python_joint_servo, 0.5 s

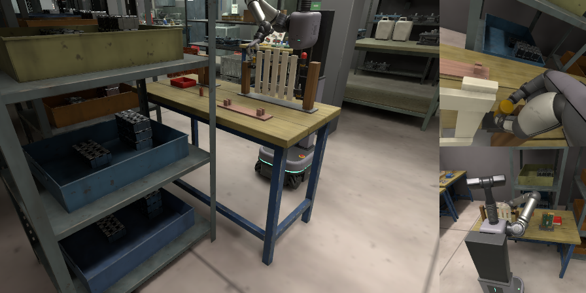R joints 128 24 44 110 64 49 -44, 551 -21 1018, 20 36 -91, 87 -50 -1, 6, tips 13 25 104, 14 50 105, 6 38 53, -8 36 47. Torso joints 809. Base. Camera 1838 916 1273, -65 -60 -46, -68 73 1
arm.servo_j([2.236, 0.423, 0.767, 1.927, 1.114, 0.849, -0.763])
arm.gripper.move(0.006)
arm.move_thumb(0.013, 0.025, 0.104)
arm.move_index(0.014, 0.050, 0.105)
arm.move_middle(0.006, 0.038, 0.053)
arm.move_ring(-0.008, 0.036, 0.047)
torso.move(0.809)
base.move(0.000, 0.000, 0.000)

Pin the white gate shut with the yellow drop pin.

arm.servo_j([2.211, 0.416, 0.759, 1.922, 1.079, 0.845, -0.734])
arm.gripper.move(0.000)
arm.move_thumb(0.015, 0.036, 0.101)
arm.move_index(0.015, 0.039, 0.101)
arm.move_middle(0.005, 0.038, 0.052)
